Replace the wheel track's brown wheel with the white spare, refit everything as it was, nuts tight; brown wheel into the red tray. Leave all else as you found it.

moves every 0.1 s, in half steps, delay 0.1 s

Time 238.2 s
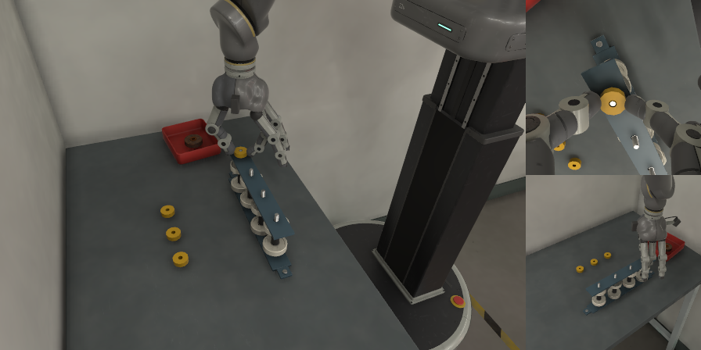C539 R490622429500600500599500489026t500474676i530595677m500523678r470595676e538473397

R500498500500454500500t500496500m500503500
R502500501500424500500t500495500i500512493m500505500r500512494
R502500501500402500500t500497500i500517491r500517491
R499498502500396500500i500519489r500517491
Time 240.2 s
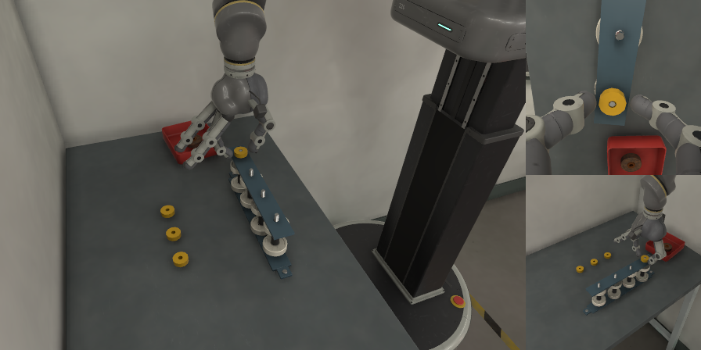C539 R490622428500600500418500442037t500469676i530622659m500529678r470625657e522460440

R500500500501394498500
R502500501500394500500
R502500501500394500500
R502500501500394500500
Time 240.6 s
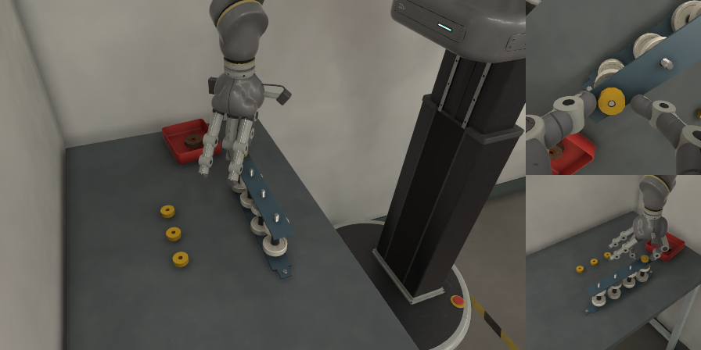C539 R490622428500600500478500402037t500469676i530622659m500529678r470625657e521461446

R500500500500394500500
R500500500500394500500
R500500500500394500500
R502500501500396500500
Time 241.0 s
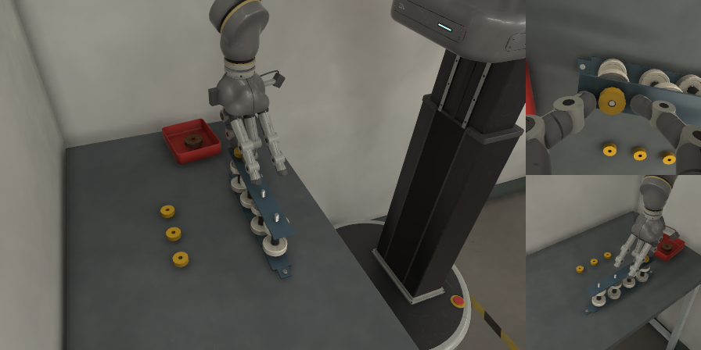C539 R490622428500600500565500424037t500469676i530622659m500529678r470625657e518463456

R502500501500394500500
R500500500500394500500
R499500502500394500500
R499500502500396500500
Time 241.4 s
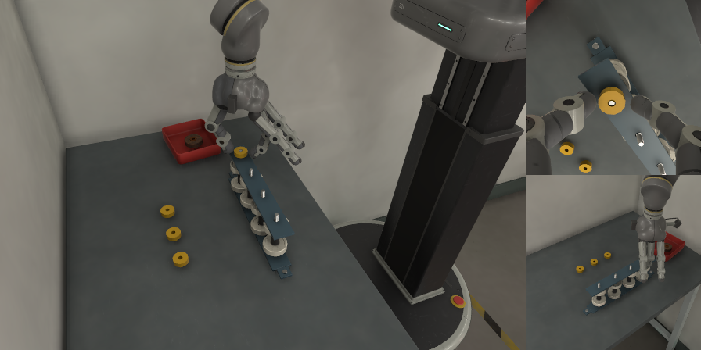C539 R490622429500600500600500497037t500469676i530622659m500529678r470625657e517465465

R500500500500400500500
R500500500500418500500
R500500500500438500500
R500500500500466500500
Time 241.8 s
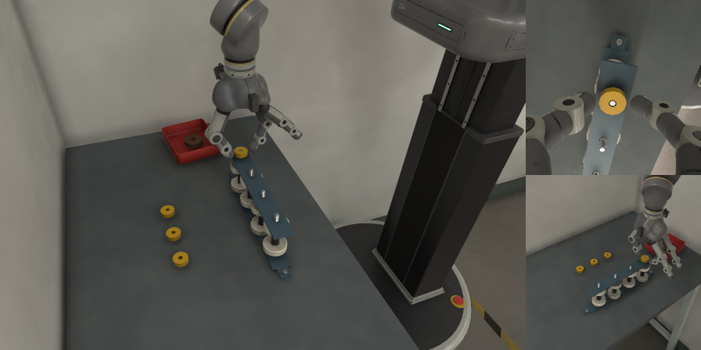C539 R490622429500600500582500557037t500469676i530622659m500529678r470625657e516467470

R500500500500490500500
hold
hold
Rt500503500i500502498m500497500
Rt500505500m500495500
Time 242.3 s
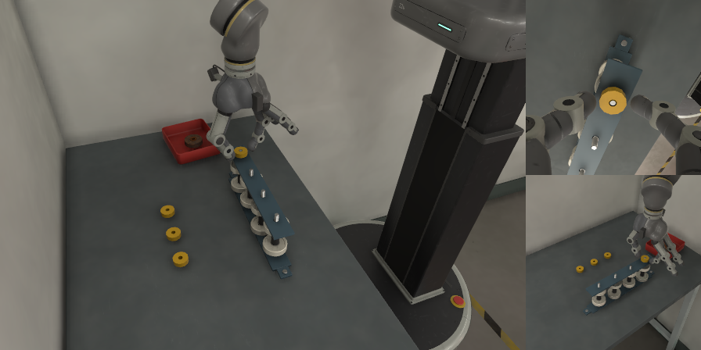C539 R490622429500600500579500561036t500470676i530622659m500529678r470625657e516467470

Rm500495500
Rt500505500i500503497m500495500
Rt500502500m500499500
Rt500503499i500503498m500495498r500499502
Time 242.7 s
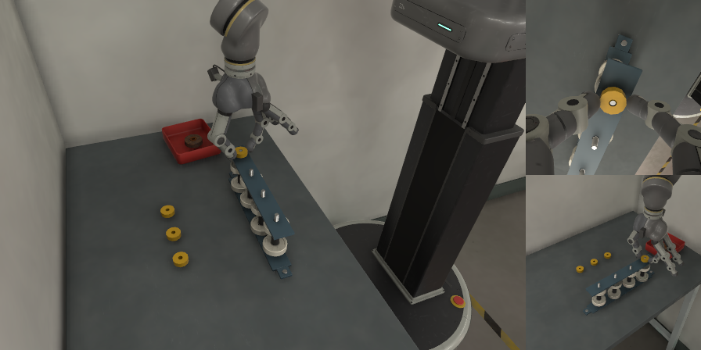C539 R490622429500600500579500561026t500474676i530621660m500523678r470625657e516467470

Rt500507497i500499500m500489496r500495504
Rt500511496i500495504m500483494r500493506
R502500501500502500500i500492506r500492506
R502498501500520500500t500511497i500492506r500492506
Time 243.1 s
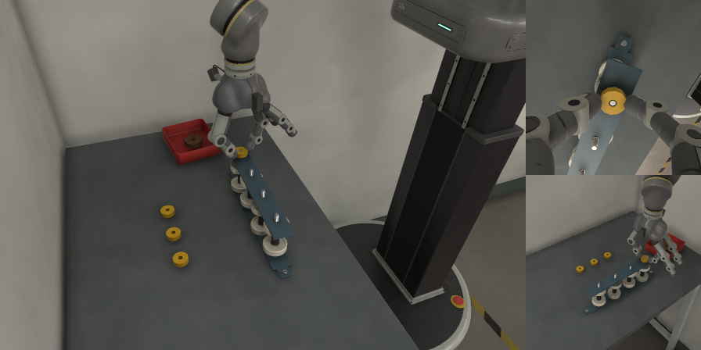C539 R490622429500600500580500560023t500475675i530618663m500521677r470619662e516467470

R500498500500544500500i500492506r500492506
R500500500500572500500i500492505r500492505
R500500500500592500500i500492505r500492505
R500500500500602500500i500492505r500492505
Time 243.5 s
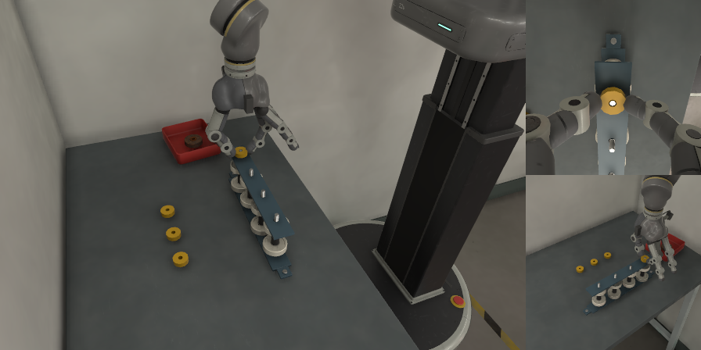C539 R490622429500600500599500513023t500476675i530608669m500521677r470609668e516466466

R500500500500606500500i500492505r500492505
R500500500500608500500i500492505r500492504
R500500500500606500500i500494503r500492504
R500500500500606500500r500492504
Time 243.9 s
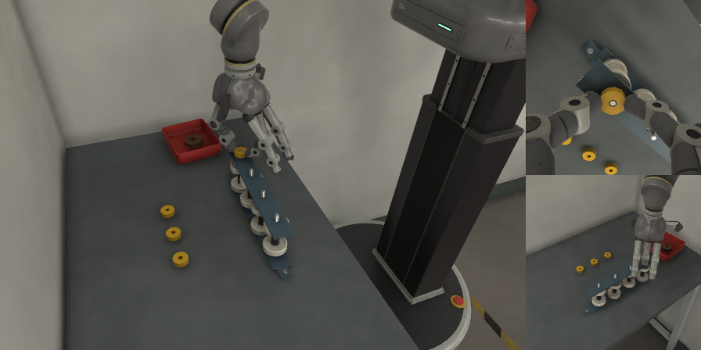C539 R490622429500600500577500436023t500476676i530599675m500521677r470600673e518463458

R500500500500608500500
R500500500500608500500i500498501
R500500500498606499500
R500500500498606499500
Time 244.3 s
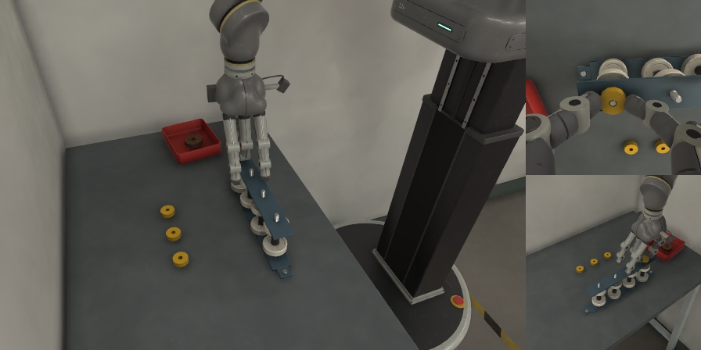C539 R490623429500600500505500400023t500476676i530597676m500521677r470594676e520461450

R500500500500606500500
R500500500501606498500
R500500500501606498500
R500500500500606500500
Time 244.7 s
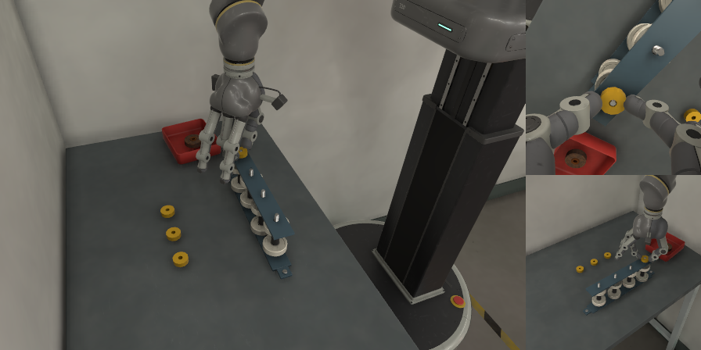C539 R490623429500600500429500429023t500476676i530596676m500521677r470594676e521461442

R500500500500606500500
R500500500500608500500
R500500500500606500500
R500500500500606500500
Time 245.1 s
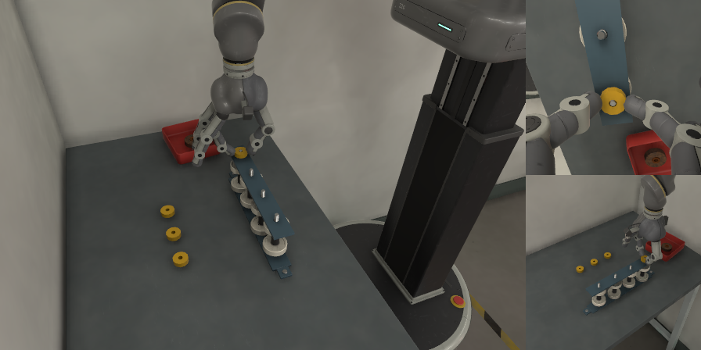C539 R490623429500600500400500505023t500476676i530596676m500521677r470594676e523461435

R500500500500606500500
R500500500502596501500
R500500500502584501500
R500500500500554500500
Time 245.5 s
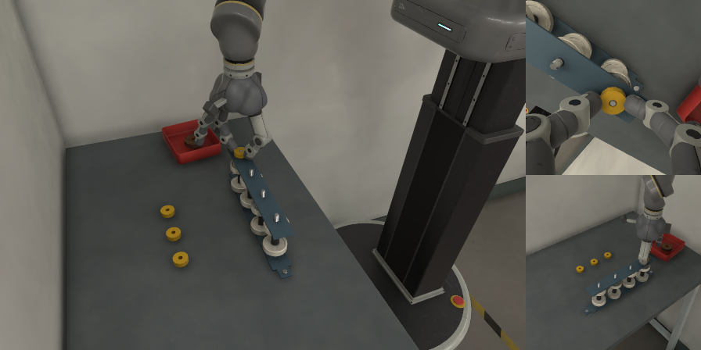C539 R490623429500600500430500571023t500476676i530596676m500521677r470594676e525461428

hold
hold
R500502500500512500500
R500504500500526500500t500518493i500502499m500474489r500503498
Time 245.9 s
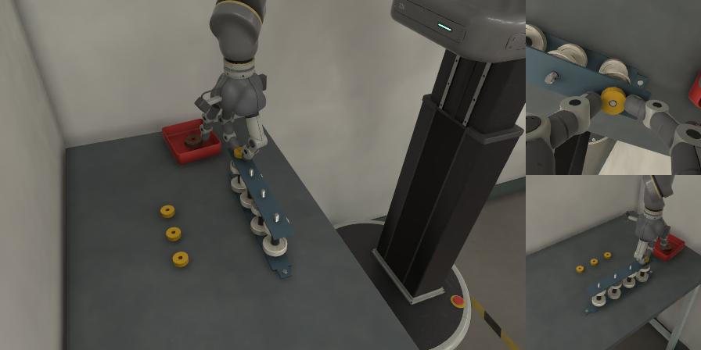C539 R490623429500600500437500578023t500476676i530596676m500521677r470594676e526462427

R500506500500536500500t500528487m500460479
R500506500500542500500t500529486i500500499m500459477r500502499
R500506500502544501500t500529486m500458477r500500501
R499506502502544501500t500529486i500498500m500457476r500499501
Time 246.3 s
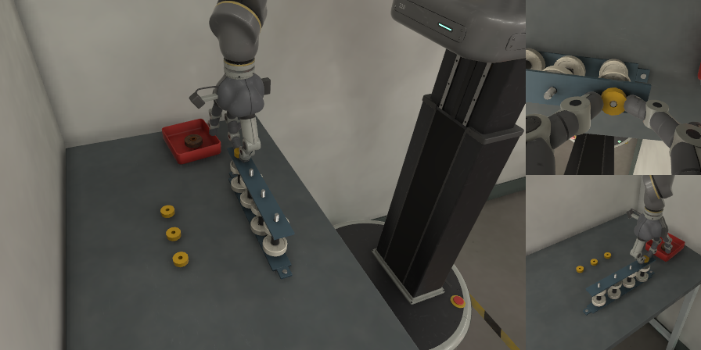C539 R490623429500600500466500594021t500477675i530596676m500521677r470597675e527462423

R501504503500542500500t500530485m500455475r500498501
R501504503500540500500t500531485i500499501m500454474
R501506503500534500500
R501504503500526500500
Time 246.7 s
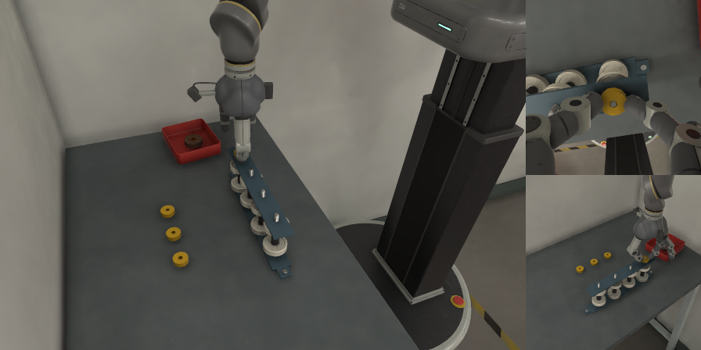C539 R490623429500600500494500600021t500477675i530595676m500521677r470595676e528463420

hold
R501506503501506498500
hold
hold
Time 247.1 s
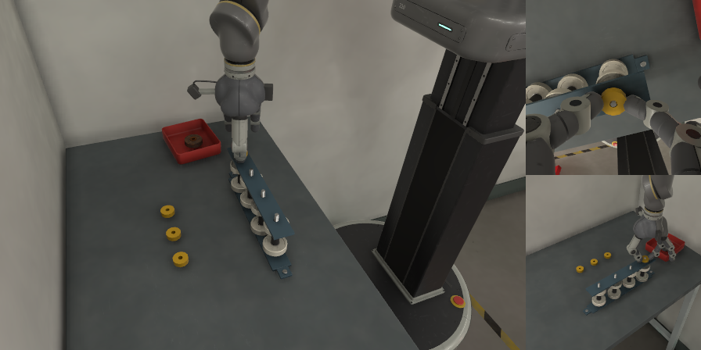C539 R490623429500600500500500600021t500477675i530595676m500521677r470595676e528463419

R501504503500498500500t500524490m500464483
R501502503500494500500t500508497m500487496
R501502503500492500500t500499500m500501500
R501502503500494500500t500498500m500502500
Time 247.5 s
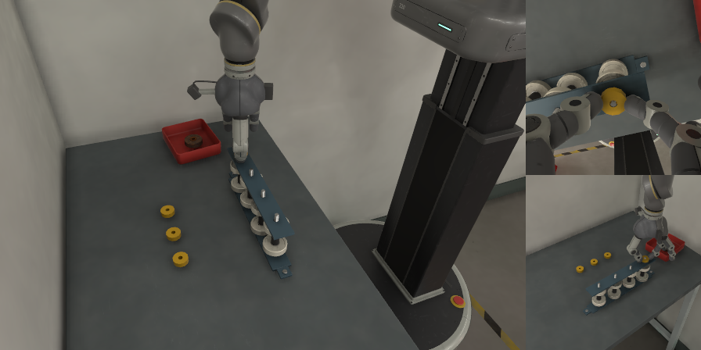C539 R490623429500600500495500600023t500476675i530595676m500522677r470595676e528463420

Rt500497500m500503500
R500498500t500497500m500504500
R500484500500498500500t500495500i500515492m500506500r500514493
R497472498500492500500t500494500i500517491r500520489
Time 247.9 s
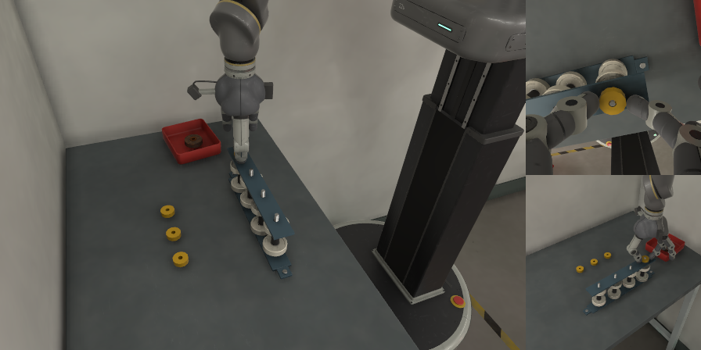C539 R490622429500600500494500600030t500473675i530595676m500525677r470595676e528463420

R484472492500472500500t500496501i500521487m500503501r500522486
R471482483501446498500i500516489r500516489
R456498475501422498500i500513490m500501501r500511491
R450512471500408500500i500508493r500507494
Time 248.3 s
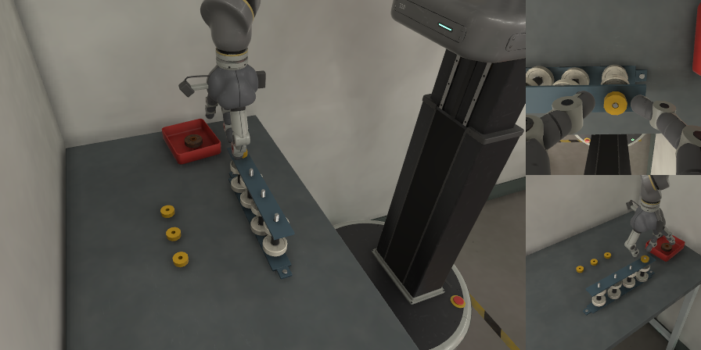C539 R484618425500600500456500590039t500468676i530621661m500529678r470622660e529461421

R446522469500402500500
R445526468500400500500i500503497r500505496
R445526468498400499500i500503497r500505496
R445526468497400501500i500503497
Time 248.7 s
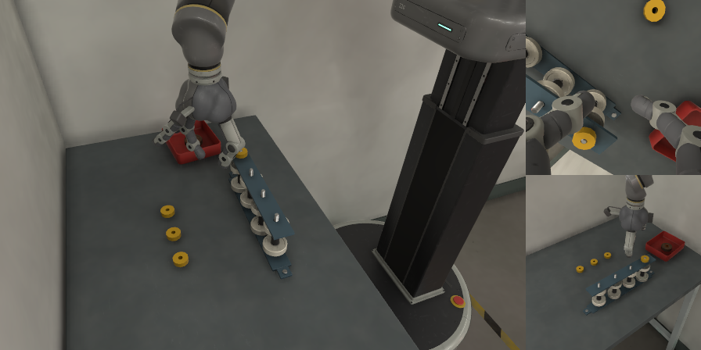C539 R472623418501600500406501533039t500468676i530620661m500530678r470622660e521469425

R444526469499400502500i500503497r500503497
R446528469499400502500i500503497
R446530466499400502500i500503497
R446534469499402502500
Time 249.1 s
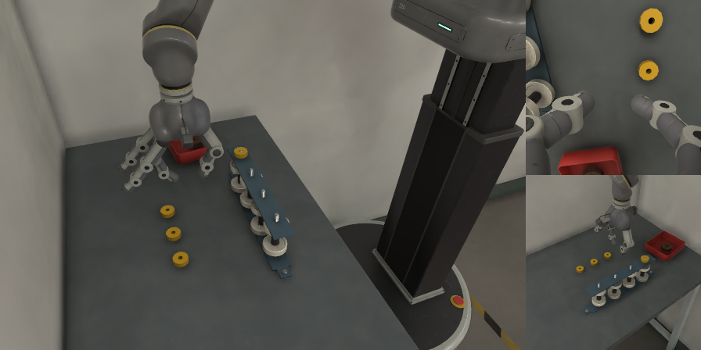C539 R459629411500600500410501457039t500468676i530618663m500530678r470624657e513480430

R453538473499412502500i500503497
R461544479499428502500i500504497
R476542486499456502500
R489536495500482500500
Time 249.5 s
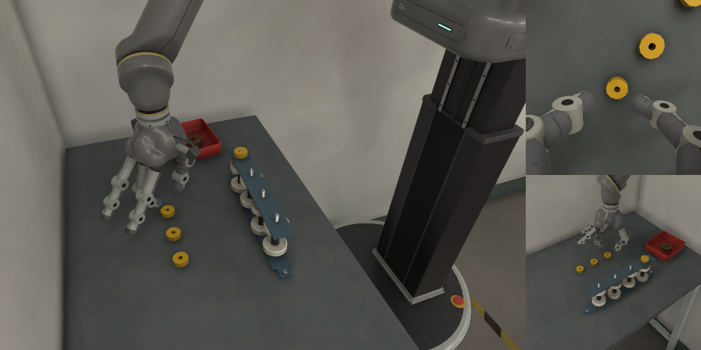C539 R451639406500600500445500416039t500468676i530618663m500530678r470625657e507493433

R497520498i500505496
R501506498499500502500i500505496
Ri500504496
hold
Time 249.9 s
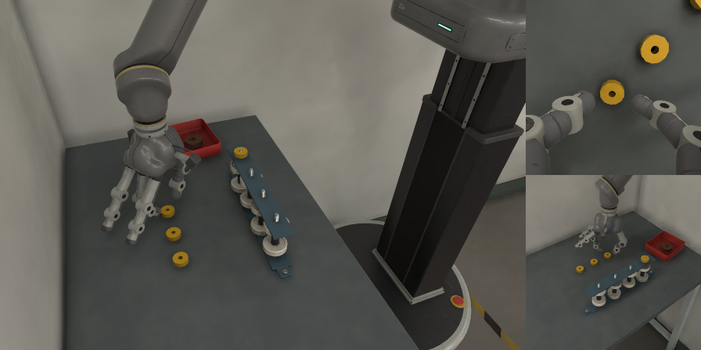C539 R450641406500600500447500415039t500468676i530623659m500530678r470625657e507496433

R499500502i500503497
R500512500i500503497
R500524500
R500528500
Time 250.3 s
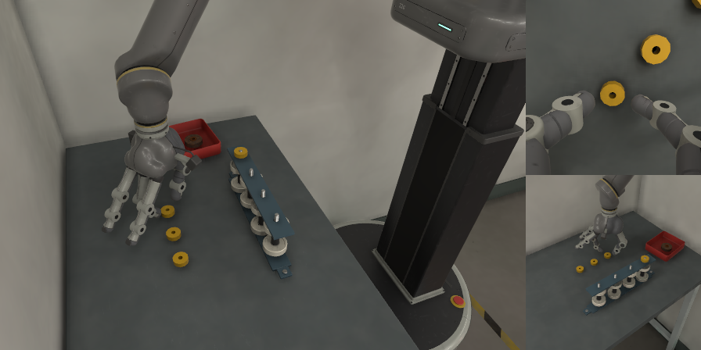C539 R450644406500600500447500415039t500468676i530621660m500530678r470625657e506498432

R500524500
R500512500i500503497
hold
hold
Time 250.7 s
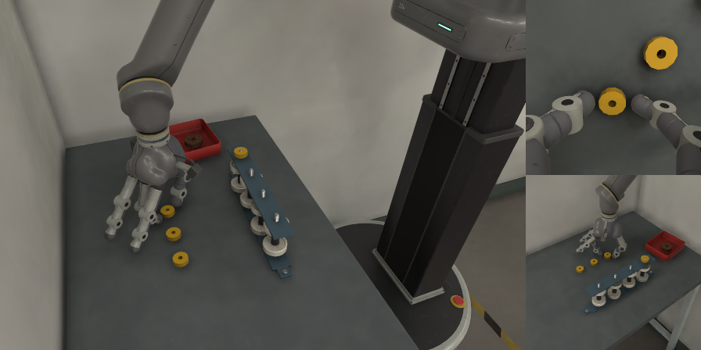C539 R450647406500600500447500415039t500468676i530620661m500530678r470625657e506500432

Rt500505500i500505495m500495500
hold
Rt500506500m500494500
Rt500506500m500494500
Rt500506500m500495500
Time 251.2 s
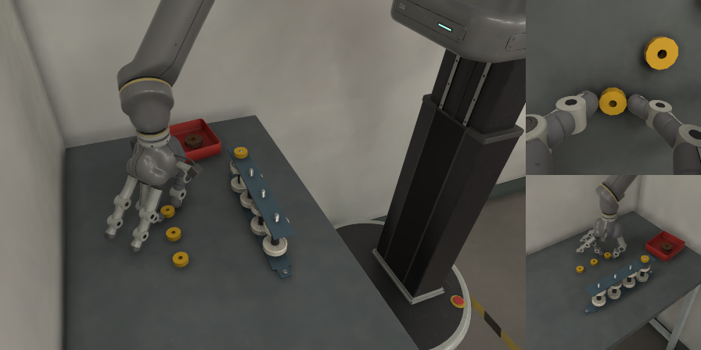C539 R450647406500600500447500415030t500472676i530619662m500525678r470625657e506500432

Rt500503499i500505496m500495499r500499501
Rt500507497i500502498m500489496r500495505
Rt500511496i500498502m500483493r500493506
Rt500511496i500493505m500482493r500493506
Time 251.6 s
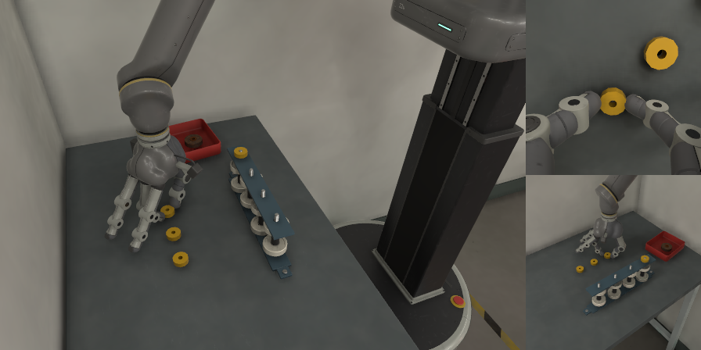C539 R450647406500600500447500415023t500475676i530619662m500521678r470621660e506500432

Rt500511496i500492506r500492506
R500498500i500493505r500492506
R502484501i500492505r500492506
R503464499500496500500i500492505r500492505
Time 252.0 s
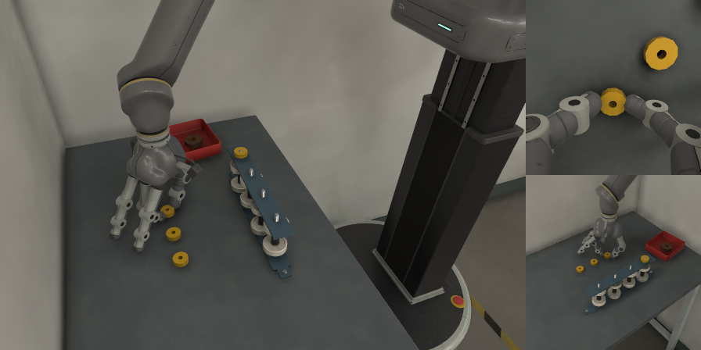C539 R450646406500600500447500415023t500476675i530610669m500521678r470612667e506499432

R509438501500484500500i500493504r500492505
R522422503500468500500i500493504r500493504
R542418506500442500500r500493504
R557426509500420500500i500495502r500494503
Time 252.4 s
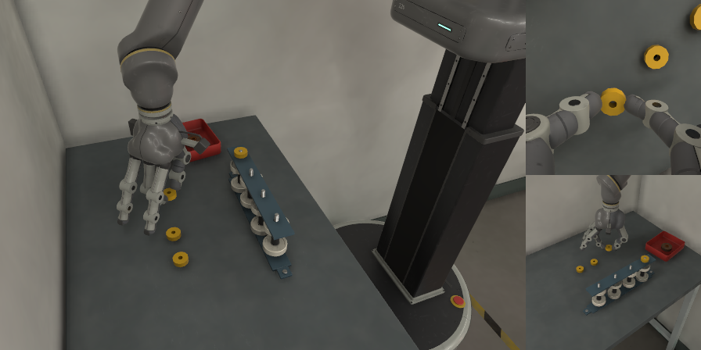C539 R456630406499600500471499404023t500476675i530602673m500521678r470603672e510484436

R565444510501406498500
R568460510501400498500i500497501r500496502
R570468511501400498500i500496502r500496502
R570472511501400498500
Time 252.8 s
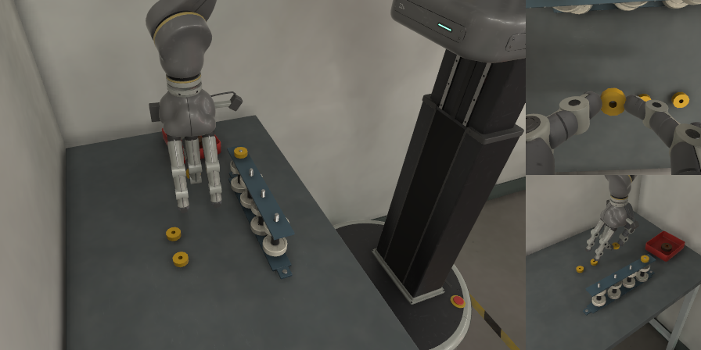C539 R470620409499600500544500410023t500476675i530598675m500521678r470598675e515470445

R570472511501400498500
R568474510501400498500
R568476510500400500500
R567482509500402500500
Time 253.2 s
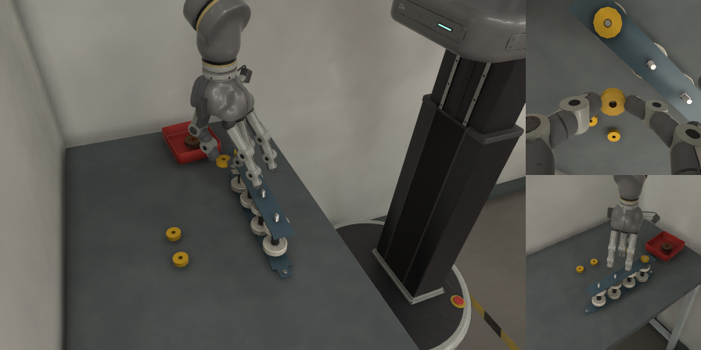C539 R486614411499600500594501467023t500476675i530595676m500521678r470596676e520461452

R560496507501416498500
R547510505501434498500
R527522503501460498500
R511528502
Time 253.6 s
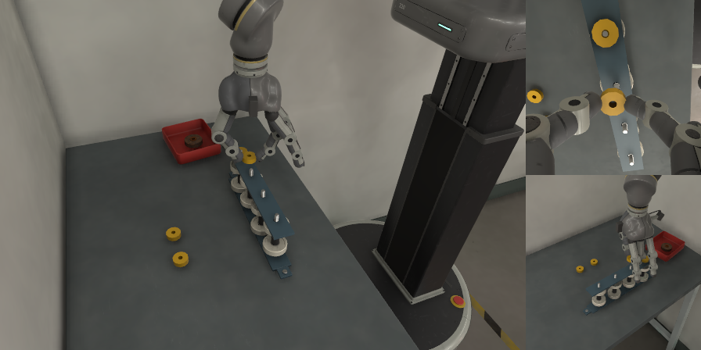C539 R496615412500600500598500517023t500476675i530595676m500521678r470596676e520460454

R502520501498498499500
hold
R500500500
hold
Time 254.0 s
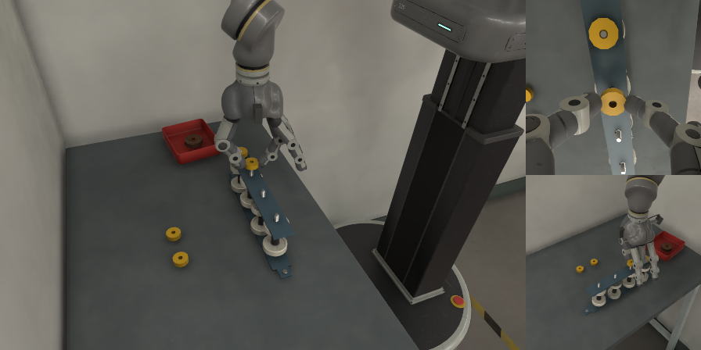C539 R496618413500600499598500518023t500476675i530595676m500521678r470596676e519462453

hold
R500502500
R499506502
R498510499
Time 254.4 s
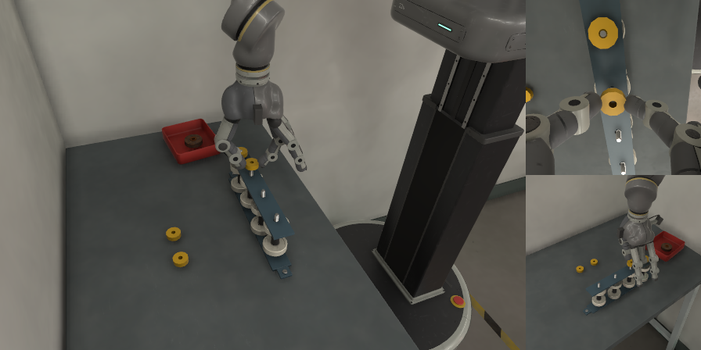C539 R496619413500600499598500518023t500476675i530595676m500521678r470596676e519462453

R498510499
R500510500
R502508501502500501500
R502508501
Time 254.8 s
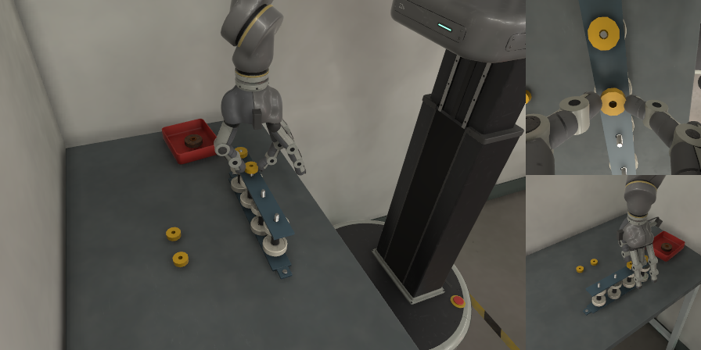C539 R496621412500600500598500518023t500476675i530595676m500521678r470596676e518464452

R500508500
R500506500
hold
hold
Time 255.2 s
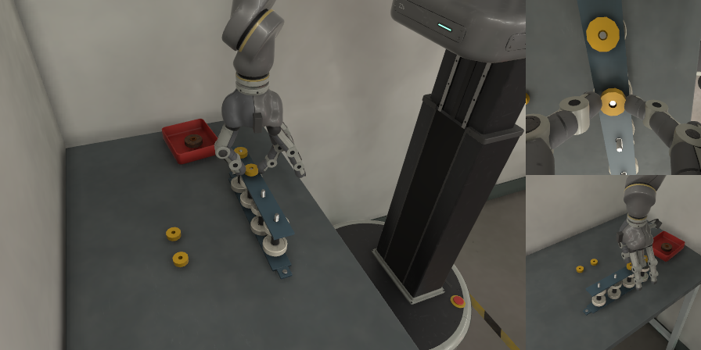C539 R496622412500600500598500518023t500476675i530595676m500521678r470596676e517464451

R500500500500516500500
R500502500500534500500
R500502500500558500500
R500500500500580500500
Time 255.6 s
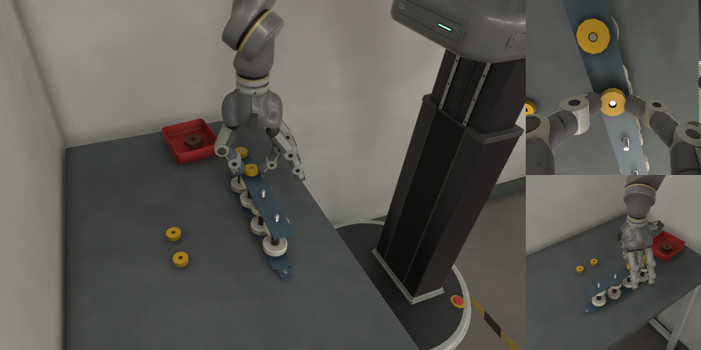C539 R496622412500600500600500493022t500476675i530595676m500521677r470596676e518464448

R500500500500596500500
R500502500500602500500
R500502500500606500500
R500500500500606500500
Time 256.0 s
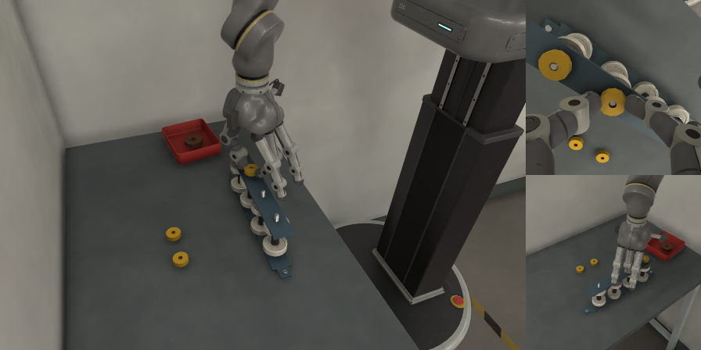C539 R496622412500600500566500425022t500476675i530595676m500521677r470596676e521462441

R500500500500606500500
R500502500500606500500
R500502500500606500500
R500500500500606500500
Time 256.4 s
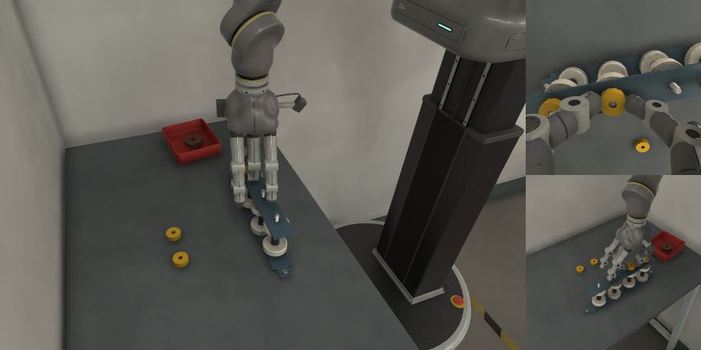C539 R496622412500600500490500401022t500476675i530595676m500521677r470596676e524461434

R502502501500604500500
R502502501500604500500
R500500500500606500500
R500502500500606500500
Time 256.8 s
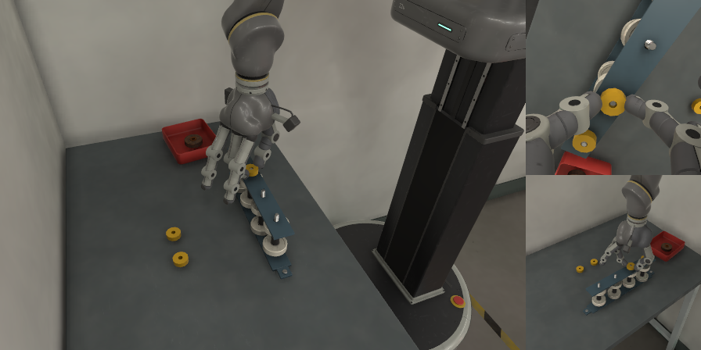C539 R496622412500600500420500440022t500476675i530595676m500521677r470596676e527460427

R500502500500606500500
R500500500500604500500
R500502500500604500500
R500502500500606500500
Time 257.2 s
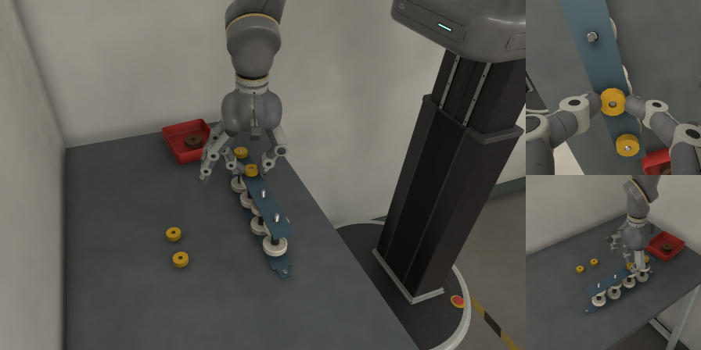C539 R496622412500600500402500517022t500476675i530595676m500521677r470596676e530461420

R500500500500606500500
R500502500500604500500
R500502500500604500500
R502500501500606500500
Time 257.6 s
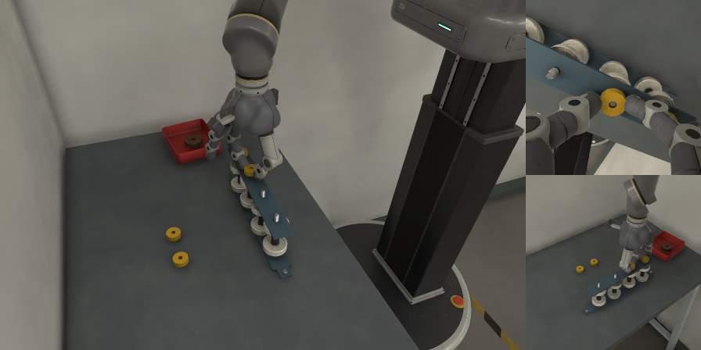C539 R496622412500600500446500584022t500476675i530595676m500521677r470596676e534462412

R500502500500606500500
R500502500500604500500
R500500500500604500500
R500502500500606500500
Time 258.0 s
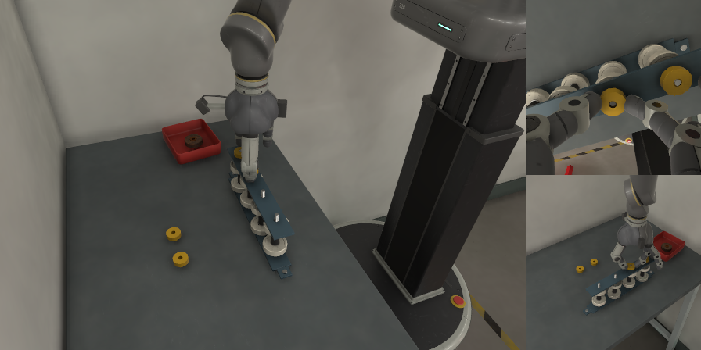C539 R496622413500600500514500599022t500476675i530595676m500521677r470596676e538464404

R500502500500606500500
R500502500500604500500
R500502500500604500500
R500502500502602501500
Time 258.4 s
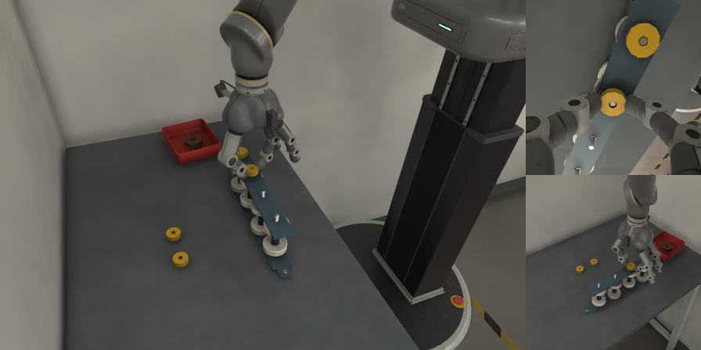C539 R496623412500600500588500548022t500476675i530595676m500521677r470596676e546471392

R500502500502584501500
R500500500500558500500
R500502500500530500500
R500502500500510500500
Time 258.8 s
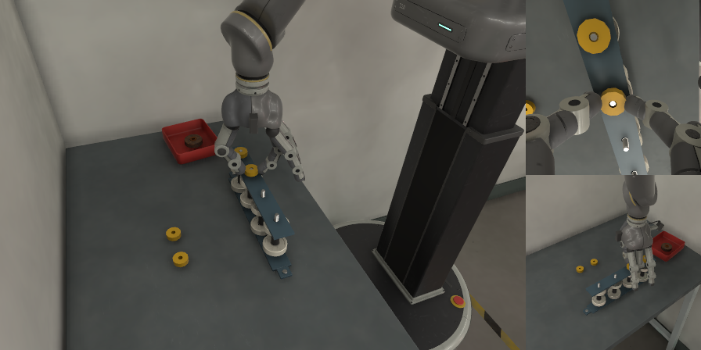C539 R496623412500600500600500503022t500476675i530595676m500521677r470596676e550475386

hold
hold
R502500501t500506498m500491497
R502498501t500499500m500499500
Rt500499500m500501500
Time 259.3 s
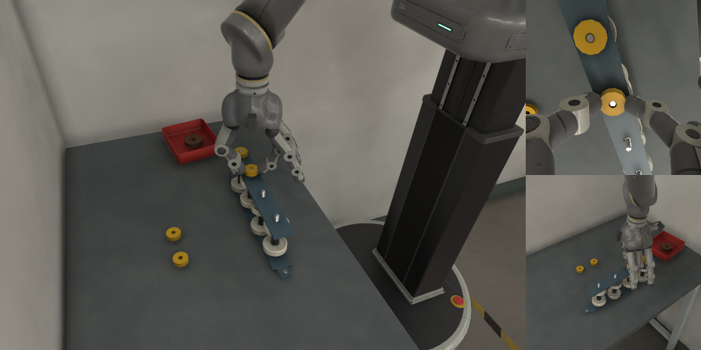C539 R496622412500600500600500502023t500475675i530595676m500521677r470596676e550475386

R500500500500496500500t500498500m500503500
R500500500500476500500t500497500m500504500
R500498500500452500500t500496500m500504500
R501498503500424500500
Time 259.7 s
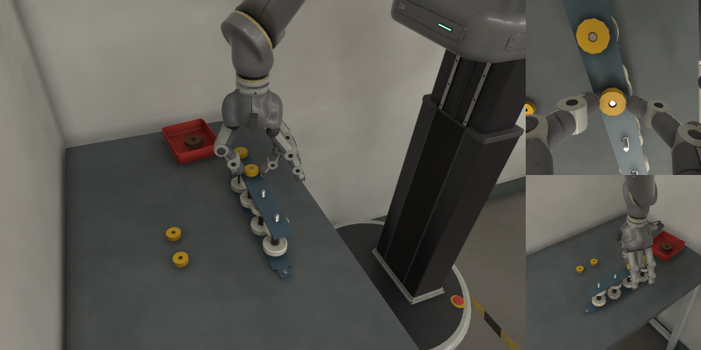C539 R496622412500600500599500515029t500472676i530595676m500525678r470596676e549473388

R501500503500402500500t500498500i500507497m500503500r500507497
R499500502500394500500i500517491r500517490
R498498499500394500500i500519489m500502500r500517490
R500500500500394500500t500499500i500515490r500514490
